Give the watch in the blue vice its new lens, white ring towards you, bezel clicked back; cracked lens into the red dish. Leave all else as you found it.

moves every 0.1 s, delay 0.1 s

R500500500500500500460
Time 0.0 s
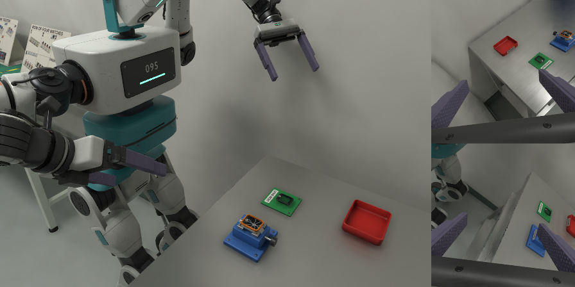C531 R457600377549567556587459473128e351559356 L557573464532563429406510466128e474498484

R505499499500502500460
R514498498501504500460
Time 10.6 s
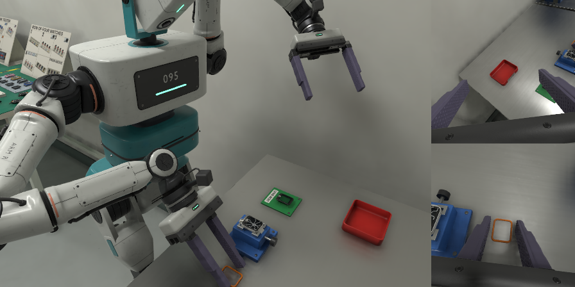C531 R507638344556572459441500419045e408587329 L573573426520563425402510483128e494496466

R503464505499500499540e508483496
R507460514499500499540e521482497
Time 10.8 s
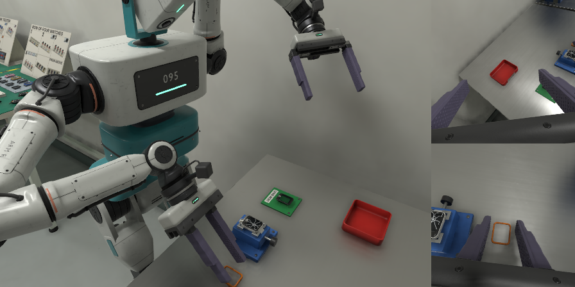C531 R507634344556572459441500419045e408585328 L573573426520563425402510483128e494496466

R512463524499500499540e535487500
R518475534499500499540e548493504
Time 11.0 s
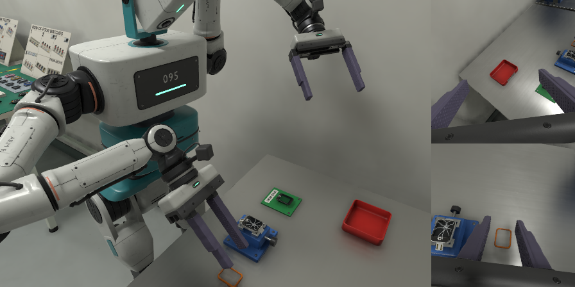C531 R509623347557571459441500419045e412581328 L573573426520563425402510483128e494496466

R522488540499500499526e555499509
R520498538499500499500e552503514
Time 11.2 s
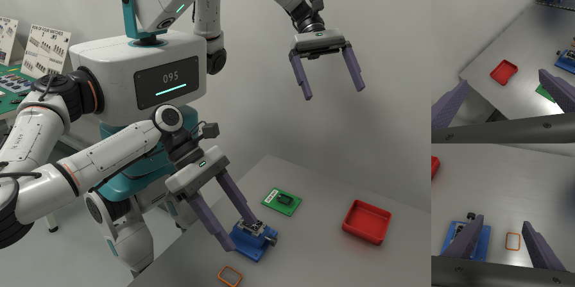C531 R513617354557571458441500419082e422579328 L573573426520563425402510483128e494496466

R517502532e542503514
R511505520499500499500e526501510
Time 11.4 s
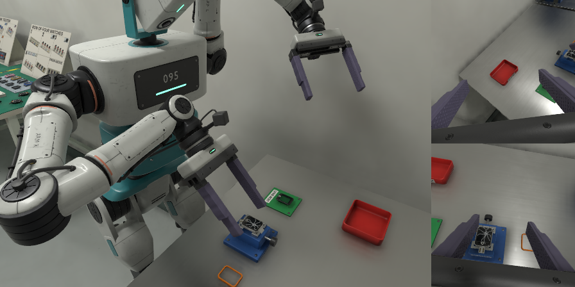C531 R516616361558570458441500419086e434579331 L573573426520563425402510483128e494496466

R506507510e512499505
R502505504e504497501
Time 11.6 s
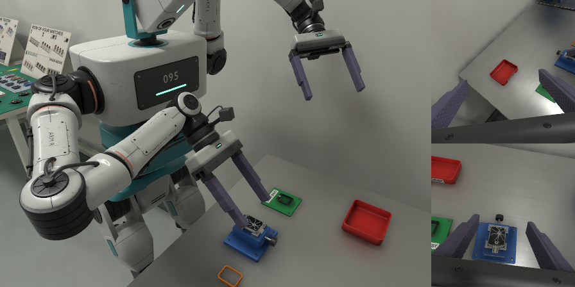C531 R520618367558569457441500419086e441580334 L573573426520563425402510483128e494496466

hold
hold
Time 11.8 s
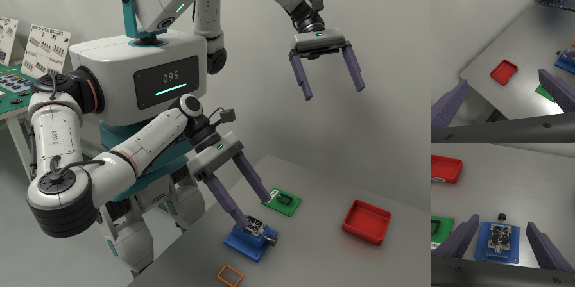C531 R521619368558569457441499420086e442579334 L573573426520563425402510483128e494496466

R500500500
R500501500500500500460
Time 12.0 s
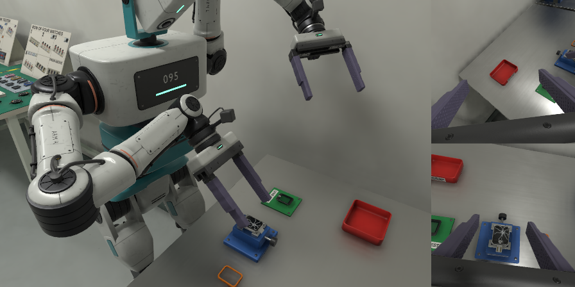C531 R521619368558569457441500419086e442579334 L573573426520563425402510483128e494496466

R500505499501500500460
R500509499501500500460
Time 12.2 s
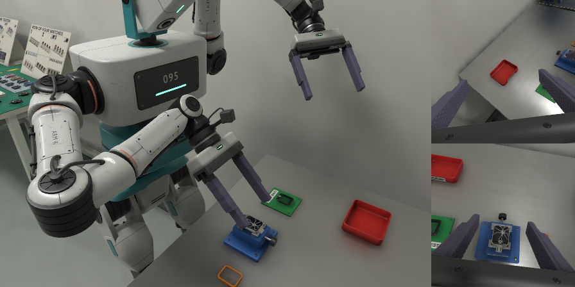C531 R521619368558569457441500419086e442579334 L573573426520563425402510483128e494496466

R499511500
R500511500500500500474
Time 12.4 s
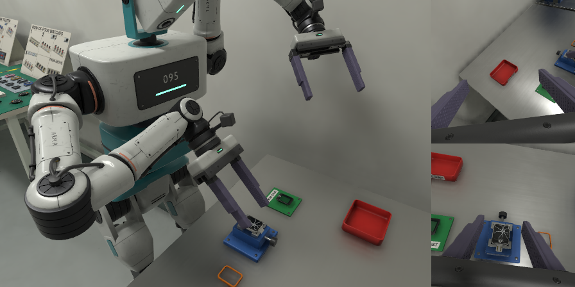C531 R521621368558569458441500419058e441580334 L573573426520563425402510483128e494496466

R500509500
R500507500
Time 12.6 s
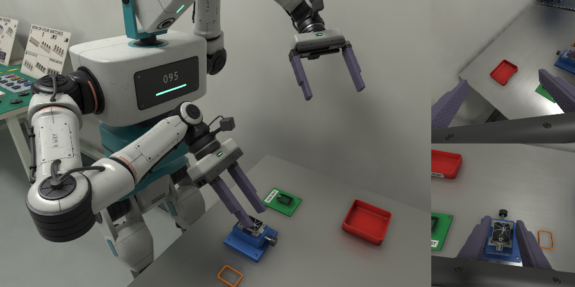C531 R521624368558569458441500419045e441581334 L573573426520563425402510483128e494496466

R500505500
R500504500
